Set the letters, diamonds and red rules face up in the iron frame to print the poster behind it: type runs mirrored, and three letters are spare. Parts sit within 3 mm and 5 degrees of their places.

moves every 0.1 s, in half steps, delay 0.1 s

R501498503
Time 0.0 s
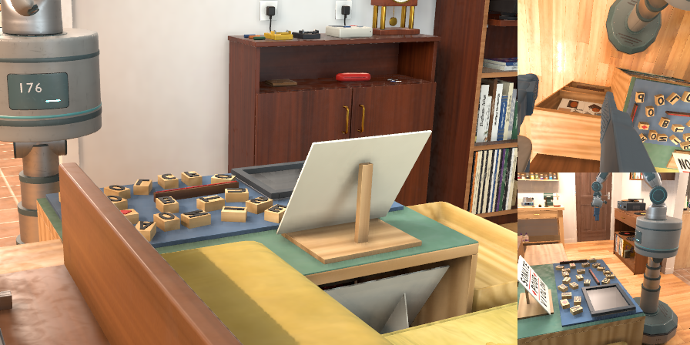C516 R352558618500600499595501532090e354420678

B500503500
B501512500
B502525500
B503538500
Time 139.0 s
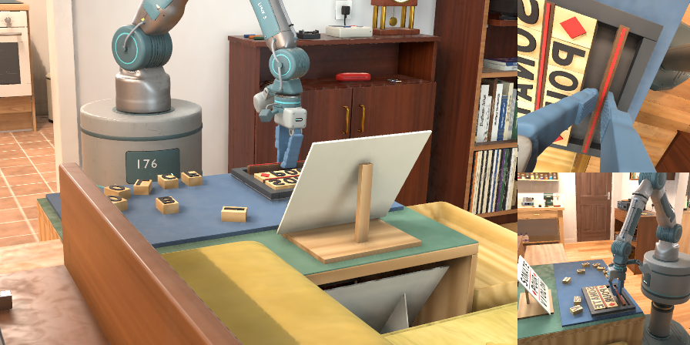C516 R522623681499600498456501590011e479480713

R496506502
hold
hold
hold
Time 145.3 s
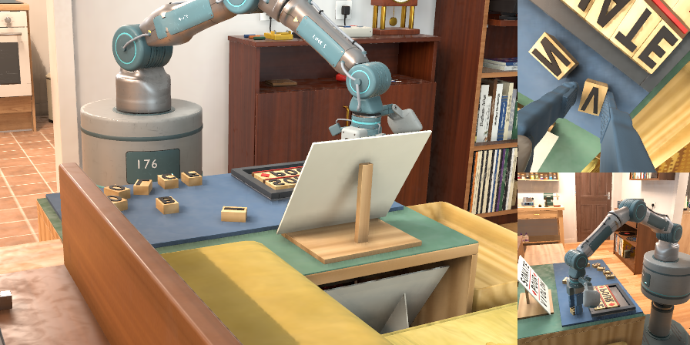C516 R564624639500600499570500571041e497517692

hold
R499496502500500500484
hold
hold
hold
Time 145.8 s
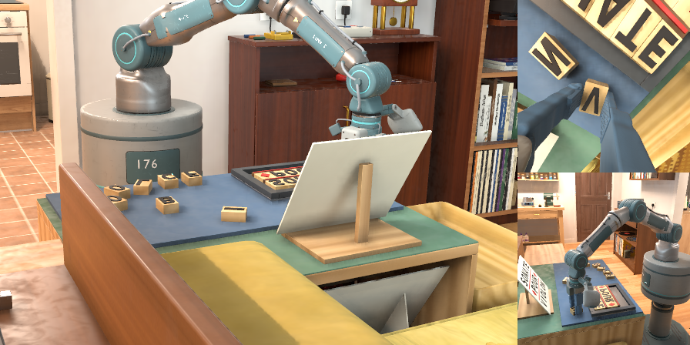C516 R564624639500600499570500571033e497517692

R497484501
R497460501
R491438506500502500490
R480430513500504500500
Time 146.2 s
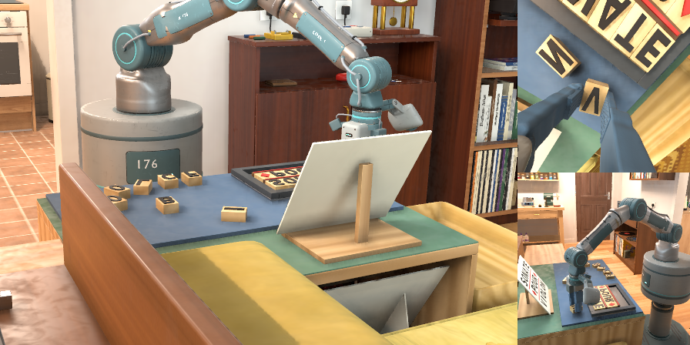C516 R564620639501600499570500571033e497515693

R456438526500506500500
R429454542500510500500
R402472558500516500500
R387486567502520501500
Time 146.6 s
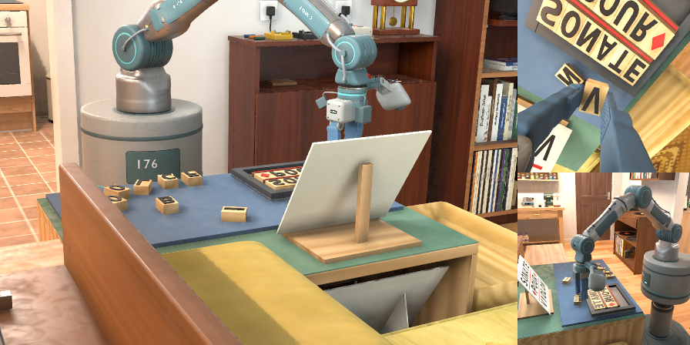C516 R554609645501600499574500567032e490501697

R379492572502520501500
R378496573501520503500
R378496573501520503500
R385500570501520503500
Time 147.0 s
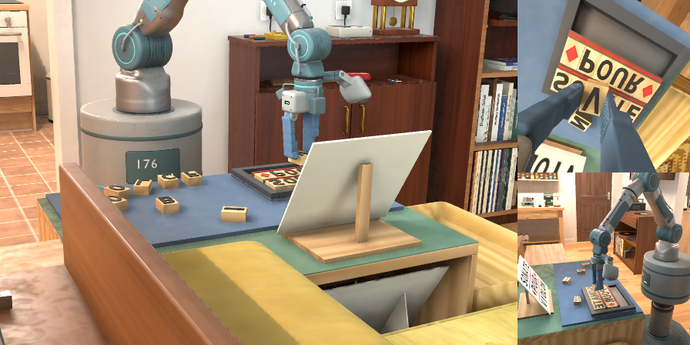C516 R530609660501600499583500556032e477483706

R396504564502518501500
R414512551502514501500
R434514538502510501500
R458516525501506503500
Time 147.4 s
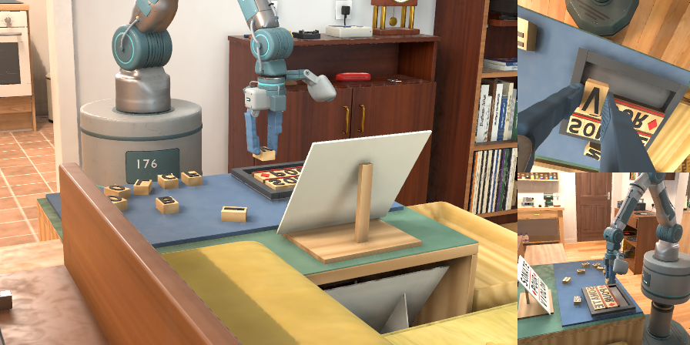C516 R511611671501600499588499547032e467473712

R476512515501504503500
R490510505
R496504502
hold
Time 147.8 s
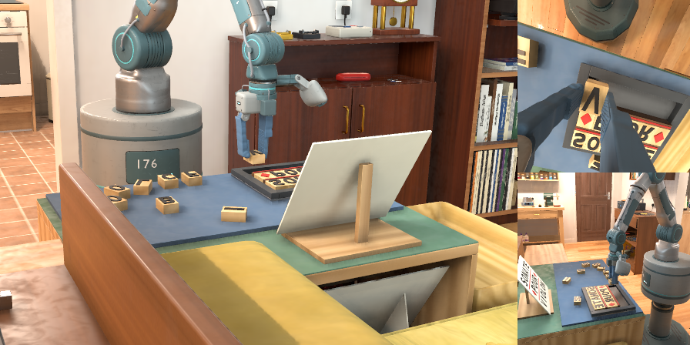C516 R507613674500600500590500544032e466473712

hold
hold
R498508499
R498518499498500499500
R498522499
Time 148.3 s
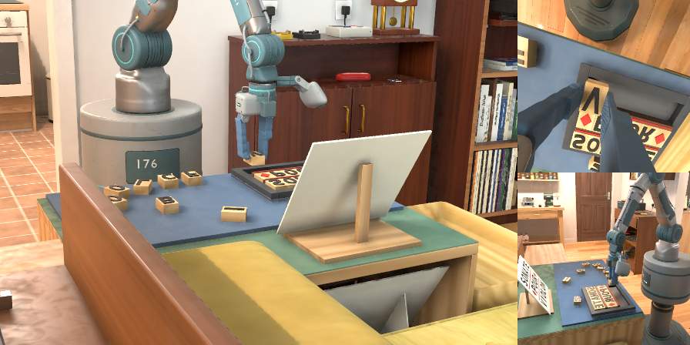C516 R507615674500600500590500544032e466473712

R497516501
R499508497
R502504494
R501506496
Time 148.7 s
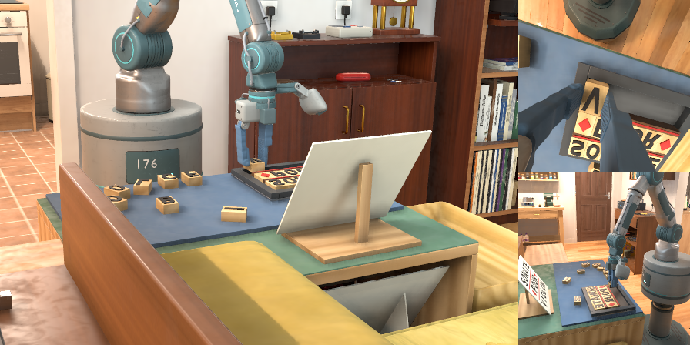C516 R507618673500600499590500544032e468475710

R498512499
R496516499
R493518500
R493512500
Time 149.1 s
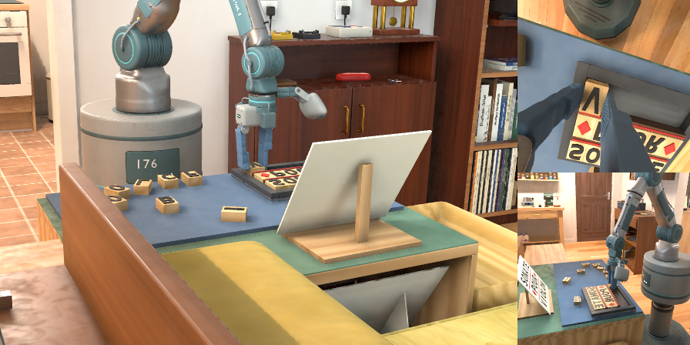C516 R507621673500600499590500544032e470477708

R496504499
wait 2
R499498502500500500510
R501498503500500500507
hold
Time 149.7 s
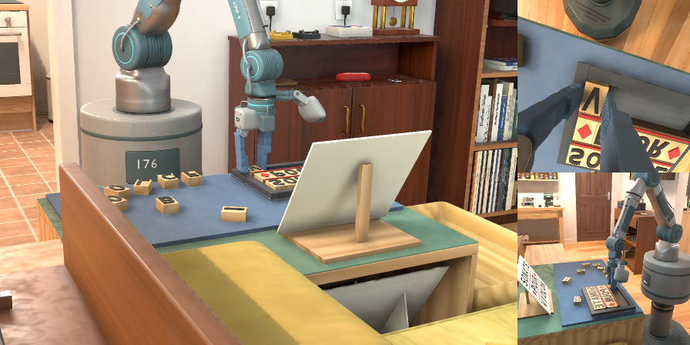C516 R507623672500600499590500544032e470477707

hold
R497500501
hold
hold
hold
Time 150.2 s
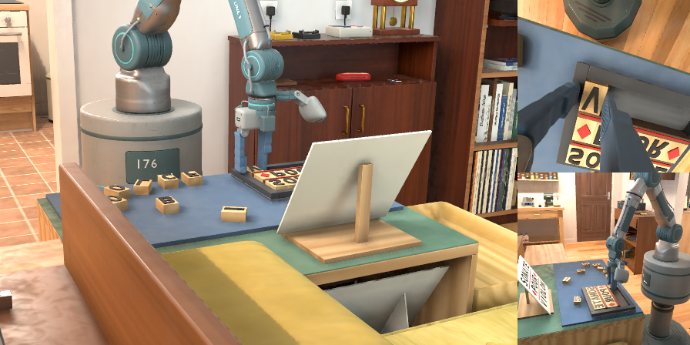C516 R507623673500600499590501544039e470478707

hold
R499480502
R498462499501498498500
R497448486499492497500
R492452468501486498500
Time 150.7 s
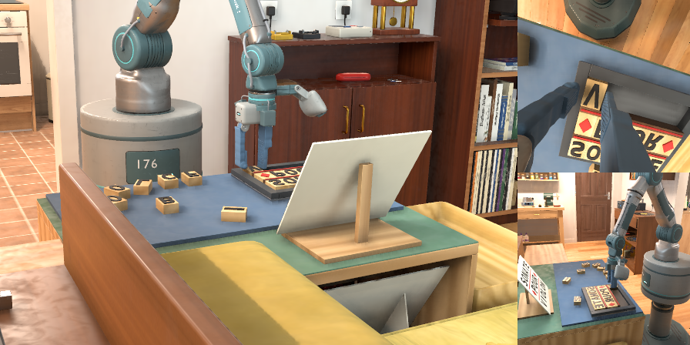C516 R507618672500600499589500545039e469476709

R486462434500472500500
R480476406500458500500
R476488379500446500500
R473496365500442500500
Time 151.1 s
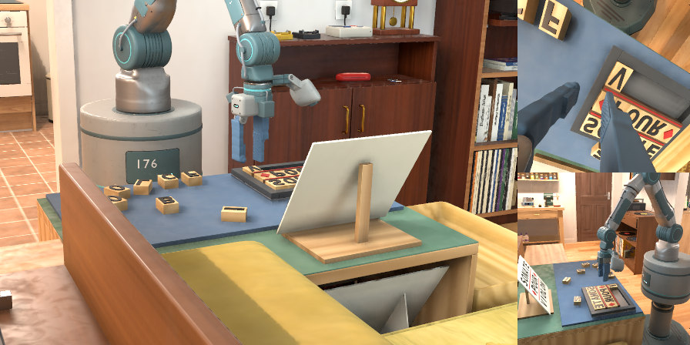C516 R504612658501600499577500564039e464475706

R472498357500438500500
R470498359500438500500
R472500364497440501500
R473504373497444501500
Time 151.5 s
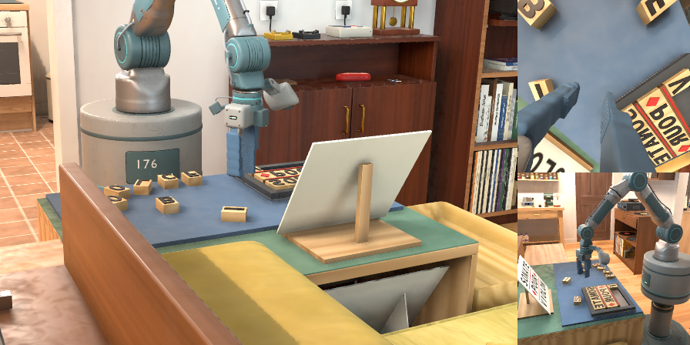C516 R498611629501600501543499590039e461483692

R479510390497452501500
R483514413497462501500
R490516443497474501500
R491516466497484501500
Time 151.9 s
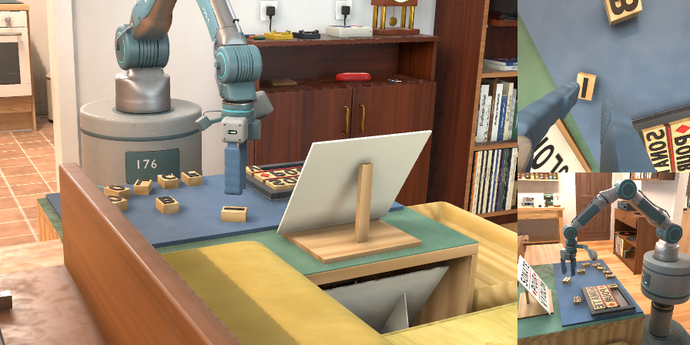C516 R494614608501600500513499599039e460494679

R497512483497492501500
R498506496
R500500500
hold
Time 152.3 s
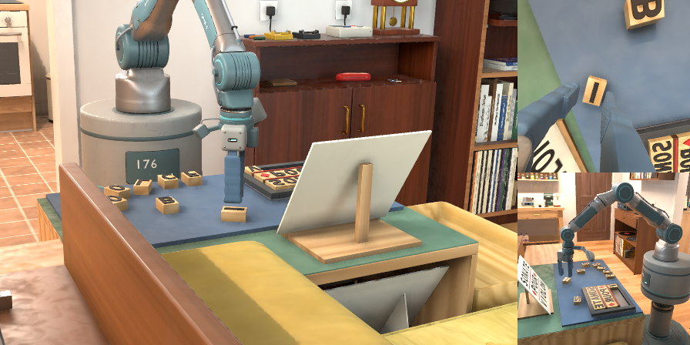C516 R494616605500600500507500600039e460498676

hold
hold
R501498503
hold
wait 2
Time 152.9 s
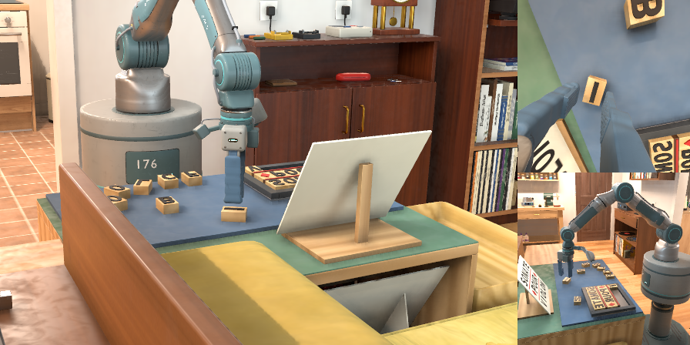C516 R494617605500600499508501600039e460498676

R499510504
R499522504
R499530502
R498528499
R498522499
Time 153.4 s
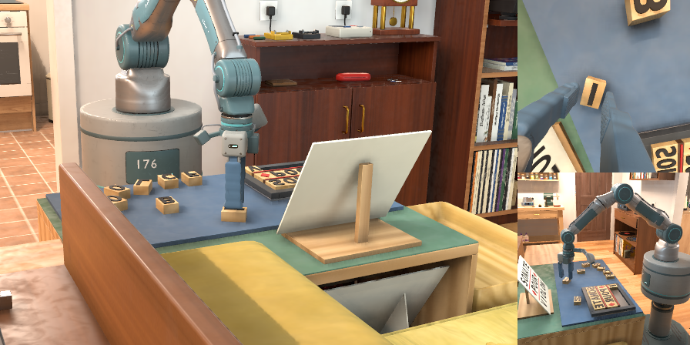C516 R494620605500600499508500600039e461500675

R498514499
hold
R499500502
hold
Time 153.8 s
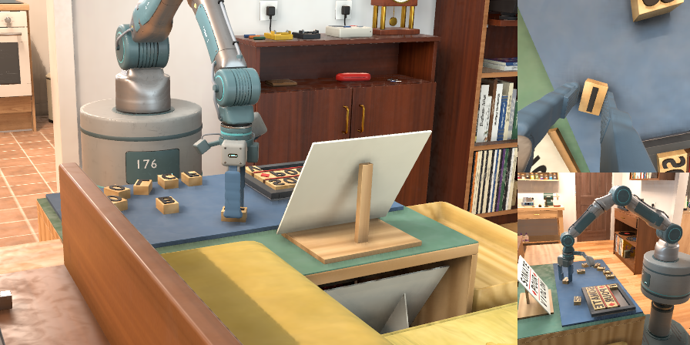C516 R494624605500600499508500600039e461502673

hold
R499498502500500500485
hold
hold
hold
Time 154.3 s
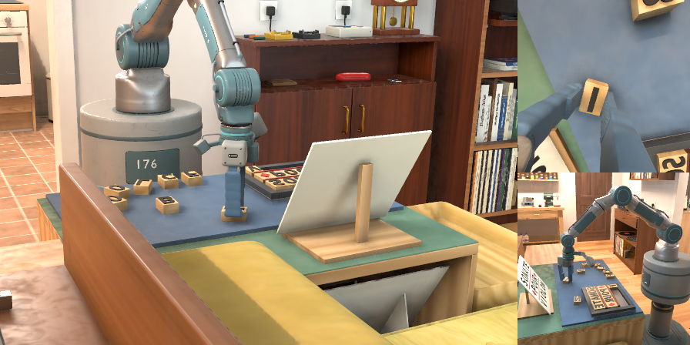C516 R494624605500600499508500600033e461502673

R499484502
R499462502
R502440508498502499500
R506430520500508500500
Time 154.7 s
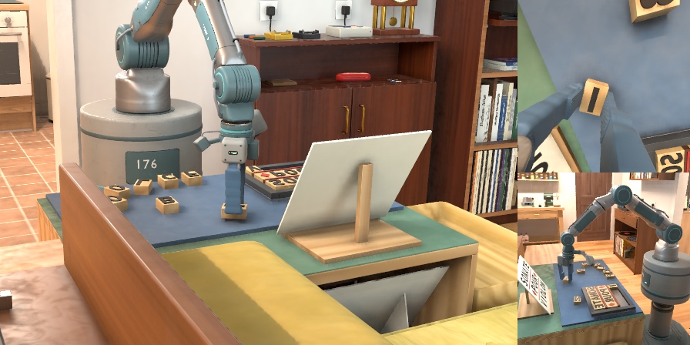C516 R494621605500600500508500600032e461500674

R514436548500518500500
R525454576502530501500
R535474604500540500500
R540488622502546501500
